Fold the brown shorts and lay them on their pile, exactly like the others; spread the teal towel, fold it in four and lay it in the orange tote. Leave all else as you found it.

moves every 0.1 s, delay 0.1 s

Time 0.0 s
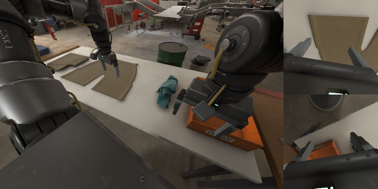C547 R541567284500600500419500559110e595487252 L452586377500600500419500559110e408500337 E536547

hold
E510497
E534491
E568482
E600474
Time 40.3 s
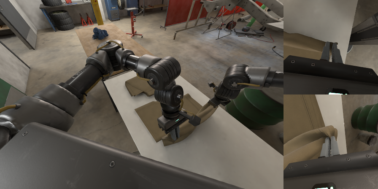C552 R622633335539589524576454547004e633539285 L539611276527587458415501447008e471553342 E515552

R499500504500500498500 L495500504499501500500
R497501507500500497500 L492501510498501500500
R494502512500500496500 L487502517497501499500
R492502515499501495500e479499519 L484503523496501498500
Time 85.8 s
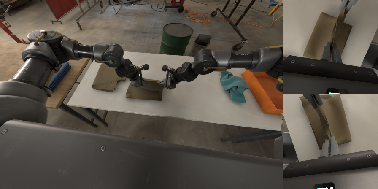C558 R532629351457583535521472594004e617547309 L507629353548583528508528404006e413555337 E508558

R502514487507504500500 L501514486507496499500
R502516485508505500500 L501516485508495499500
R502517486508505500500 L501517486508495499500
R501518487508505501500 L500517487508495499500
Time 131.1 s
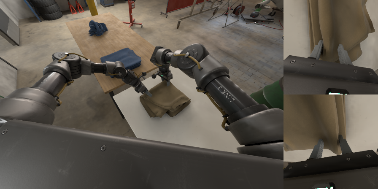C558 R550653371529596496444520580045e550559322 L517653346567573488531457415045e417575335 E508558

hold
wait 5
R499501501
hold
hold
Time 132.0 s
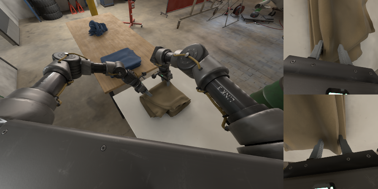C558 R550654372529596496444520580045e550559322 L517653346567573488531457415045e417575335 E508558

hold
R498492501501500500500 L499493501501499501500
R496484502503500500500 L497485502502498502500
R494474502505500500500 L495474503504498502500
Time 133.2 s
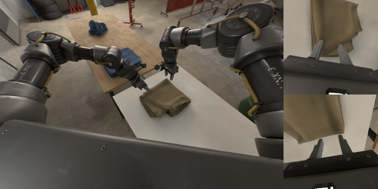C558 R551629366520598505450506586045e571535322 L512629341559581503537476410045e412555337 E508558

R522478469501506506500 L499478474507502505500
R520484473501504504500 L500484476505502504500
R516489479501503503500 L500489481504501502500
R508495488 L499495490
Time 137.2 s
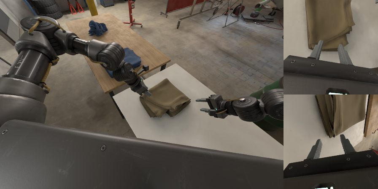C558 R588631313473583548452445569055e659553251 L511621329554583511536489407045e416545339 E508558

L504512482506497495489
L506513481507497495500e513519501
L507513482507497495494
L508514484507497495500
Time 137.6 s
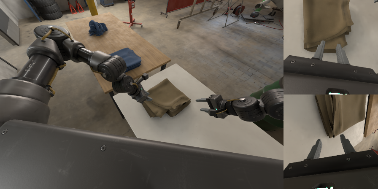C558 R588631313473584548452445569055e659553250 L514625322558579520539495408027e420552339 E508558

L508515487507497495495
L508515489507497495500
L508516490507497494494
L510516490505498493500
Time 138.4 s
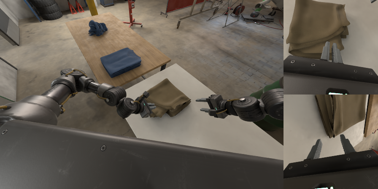C558 R588631313473584548452445569055e659553250 L522639314569564535545501411008e416592328 E508558

L514518502504499491492
L513514503504499492500
L510511504503499494500
L506505503
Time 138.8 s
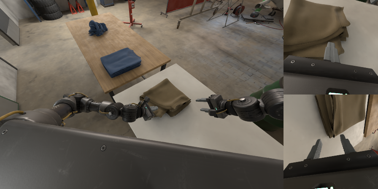C558 R588631313473583548452445569055e659553251 L527646314574555538546500411000e410616308 E508558

L502501502501500498500
hold
L500500500
hold
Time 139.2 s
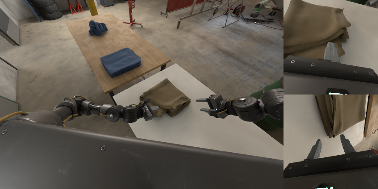C558 R588631313473584548452445569055e659553250 L528646314575553539546500411000e410619304 E508558

R501500499500501500500 L500499499499499499510
R503499499499502500500 L500496499496497497507
R505498498497504500500 L500493498493494495515
R507496498495507499500 L500491497491491493500
R508496498494508499500 L500490496490489492515
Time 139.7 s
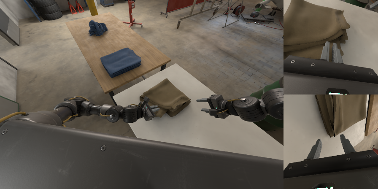C558 R589630313475584547454446571055e659552250 L528645314576552539549494413009e409620304 E508558

R509495498494509499500 L501489497489489491500
R510496497495509499500 L501489497488489491510
R510496496495508498500 L502490497488489491500
R510496495494508498500e497488510 L502492496489489492510
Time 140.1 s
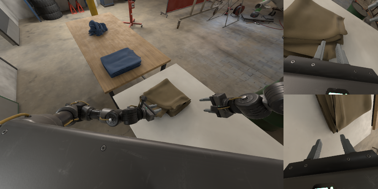C558 R593629312481588543463453580055e658549253 L528641313575550543560475424034e411624298 E508558

R509495496494508499500 L502492497489489492500e510515481
R509495495494509499500 L502492497489488491510e511515479
R509495495494508499500 L502494497489488491500e512515477
R510496494494508498500 L502496496489489492510e513517473
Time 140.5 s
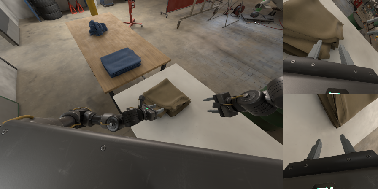C558 R597627310487592538472460587055e658545256 L529637311574548547566456439054e414630291 E508558

R511496494494508498500 L502497497488489492500
R510495494494509499500 L503497497488489491507
R509494494494509500500 L503498497488490490500
R509494494495509501500 L504499497489491489508
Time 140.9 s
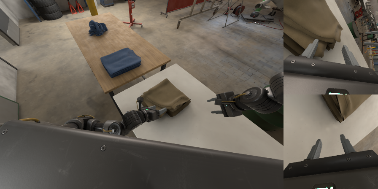C558 R601625308493595532481468593055e657542258 L530636310573547550568440458071e420636281 E508558

R509495493495510502500 L505500498489492489500
R510495492495510502500 L507500498488492489507
R510495492495510502500 L508499499488492489500
R510495492495509502500 L509499499488492488506
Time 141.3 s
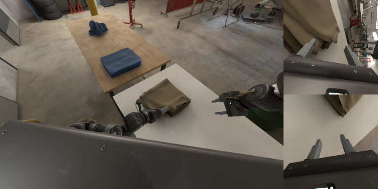C558 R605623305495597526495474596055e657540256 L532636309573544551561425477086e422638277 E508558

R510494492495510502500 L510499499488492488500
R510494491494510502500 L510499500488493489507
R510494490494510503500 L511500500488493489500
R510494490495509503500 L512499501488493489507
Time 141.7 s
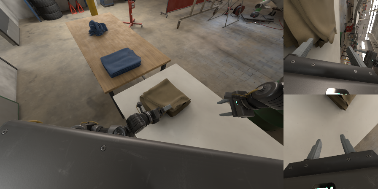C558 R609621302495598519509481598055e658540252 L536636309575541552550413497099e425639274 E508558

R510494490495509502500 L513500501488492489500
R510494491495509501500 L511500501489493490504e511503496
R507495493496507501500 L508500500492494492500e508502497
R504497496497504501500 L505499501495497495500e505501499
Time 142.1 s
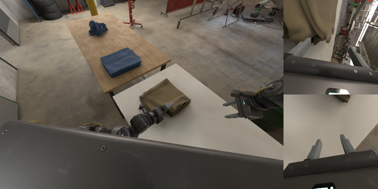C558 R613618298494599513522489597055e659540248 L541636309575538553535408516110e429641272 E508558

Le502500498
R501500499500501500500
R500500499 L500500500500500500500
hold
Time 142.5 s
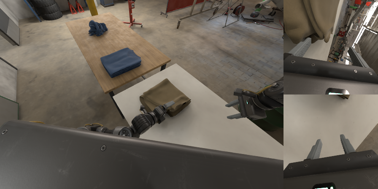C558 R614618297494599511526491596055e659540246 L542636309576537554531407522110e431641271 E508558

hold
hold
R499500501 L499500500
R499499502 L498500500
hold
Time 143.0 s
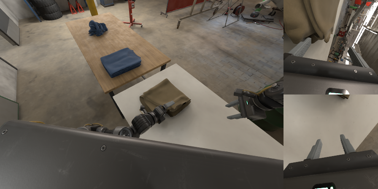C558 R614618297494599511526491596055e659540246 L542636309575537554531407522110e431641271 E508558

hold
hold
L502502502
L503505504
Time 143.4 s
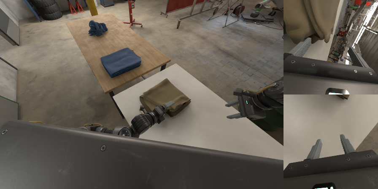C558 R614618297494599511526491596055e659539247 L542636309576537554531407522110e430641271 E508558

L505508506
R499500500 L506510507
L508509509
L508507510
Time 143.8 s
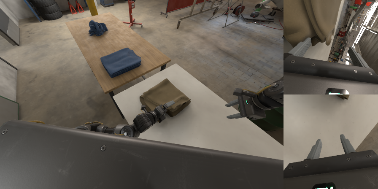C558 R614618297494599511526491596055e659539247 L544639312575537554531407522110e431640273 E508558

L509504510
L509502510
L509501511
L509500512
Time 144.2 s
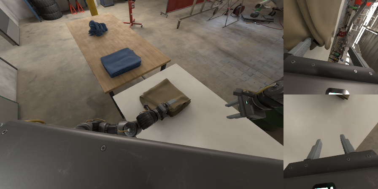C558 R614618297494599511526491596055e659539247 L548641316576537554530407521110e433639277 E508558

L509500512
L509500512e507496513
L509499512e507496513
R500500500 L509498512e507496511
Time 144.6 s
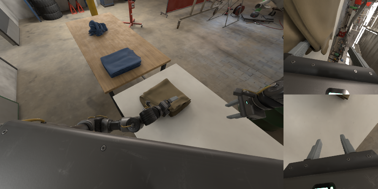C558 R614617297494599511526491596055e659539247 L551641321575537554530407522110e436637282 E508558

L509497512e508495510
L509496511
L510494510
L510493508
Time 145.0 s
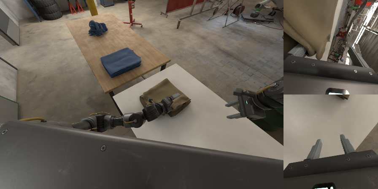C558 R614617297494599511526491596055e659539247 L555639326575537554530407522110e439636286 E508558

L510492507
L509490506
L507491505
L505493504
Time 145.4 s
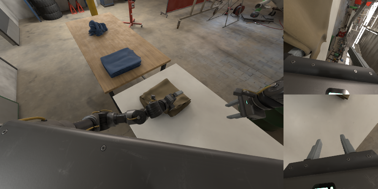C558 R614618297494599511526491596055e659539247 L559636328576537554531407522110e443634289 E508558

hold
hold
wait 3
L503500499
L507500497
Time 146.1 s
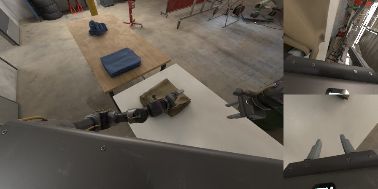C558 R614618297494599511526491596055e659539247 L560635329575537554531407522110e444634290 E508558

L513500495
L515500494
L515501492
L513502490
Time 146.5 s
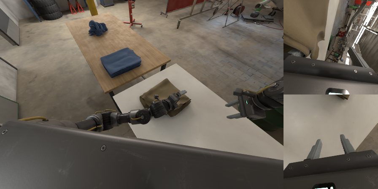C558 R614617297494599511526491596055e659539247 L564635328576537554531407522110e449634289 E508558

L511504489
L511505488
L510507487
L510506486
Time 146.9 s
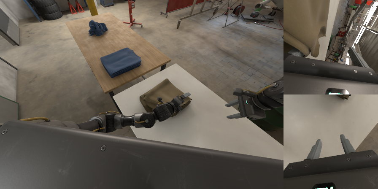C558 R614617297494599511526491596055e659539247 L569636324575537554531407521110e454634286 E508558

L510506486
L512504486
L512503485
L512504484e513498498
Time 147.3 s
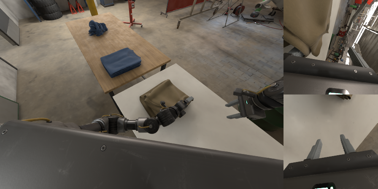C558 R614617297494599511526491596055e659539247 L574638318576537554530407521110e458635283 E508558

L511503484e512494506
L510502486e511492510
L508500489e510493508
L506499491e509494507
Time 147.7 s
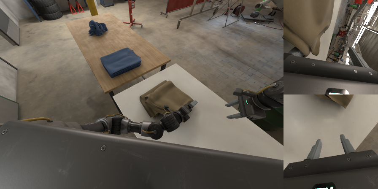C558 R614618297494599511526491596055e659539247 L578640312575537554531407521110e463633284 E508558

L505494494e507494508
L504489495e508493509
L503484495e508490513
L502480497e508490512
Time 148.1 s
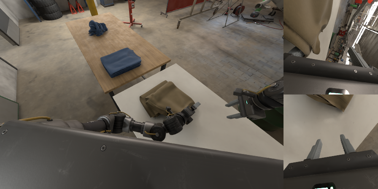C558 R614618297494599511526491596055e659539247 L581638309575537554531407521110e466630287 E508558

L501481498e507493508
L500485499
L500492499
hold
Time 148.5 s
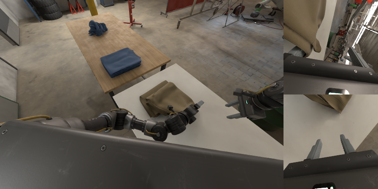C558 R614618297494599511526491596055e659539247 L581631308575537554531407522110e469627291 E508558

hold
hold
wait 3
R501500502499503500500 L499500500500500500497
R502500504499508500503 L499501500500500500491
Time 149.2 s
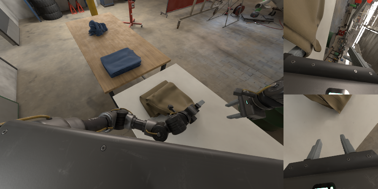C558 R614617297494599511526491596055e659539247 L581630308575537554531407521110e469627291 E508558

R503500507498513500500 L498502501
R504500509498517500500 L498503501500500500489
R504500509498518500500e496493511 L498503501
R504501509498519500500e496492511 L498503500500500500494
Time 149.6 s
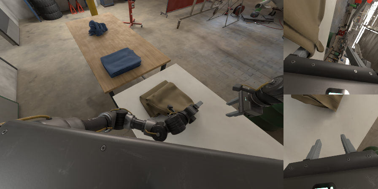C558 R615618300495599509544493590058e659539250 L581631309575537554531407521095e468627291 E508558

R503501509498519500500e496491511 L498503500
R503501509498519500503e496496512 L497503500500500500494
R503501509498519500500e497496510 L497503501
R502501508498519500500 L498503500500500499494
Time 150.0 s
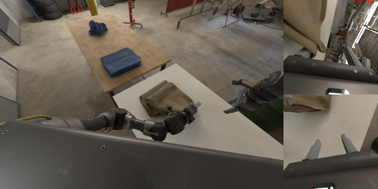C558 R617618304498600507566496575061e657536254 L580633309575537554531407521083e467628291 E508558

R501501508498519500500 L498504500
R501501507498519500500 L498503500500500500494
R501502507498519500500 L497503500
R500502506498519500503e495495511 L498503500500500500495
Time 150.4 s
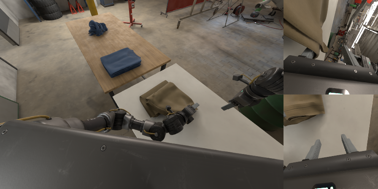C558 R617618306499600505582498558061e656535258 L579634309576537554530407521071e466628290 E508558

R499502506498519500500e495494511 L498503500
R498501506498518500504 L498503500500500500493
R498502505498518500500 L497503500
R498502505498519500500 L497503500500500500493
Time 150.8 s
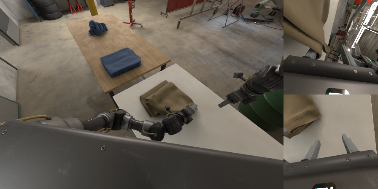C558 R617619309500600502595499532065e654533263 L578635309576537554530407521059e465629290 E508558

R497503504499519500500 L498503500
R496503504499519500500 L498503500500500500493
R496503504500519500500 L497503500
R496503505500519500500 L497503500500500500493
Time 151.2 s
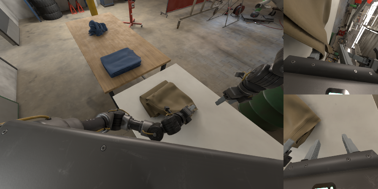C558 R616621311500600500600500505065e652533266 L577636309576537554530407521046e464629290 E508558

R496505504500519500500 L498503500
R496506504500519500500 L498503500500500500493
R495506504500518500500e496500508 L498503500
R495506504500518500500e496499508 L497503500500500500492
